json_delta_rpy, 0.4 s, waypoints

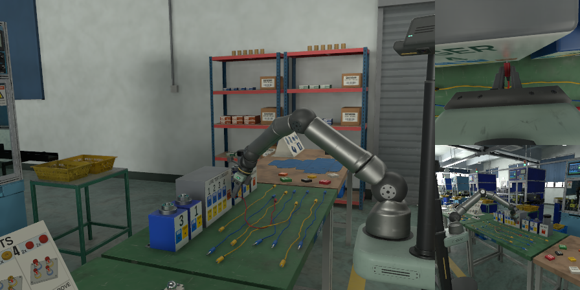R 701 -217 79, 41 0 -91, -1 -100 0, 12. Base. Camera 52 1442 587, 40 -91 -15, -92 -40 -3

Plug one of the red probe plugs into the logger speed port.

{"arm": {"position": {"x": 17.0, "y": 0.3, "z": 0.4}, "rotation": {"roll": -0.2, "pitch": -1.9, "yaw": -0.2}, "grip": 0.00}, "base": {"forward": 0.0, "left": 0.1, "turn_left": 0.0}}
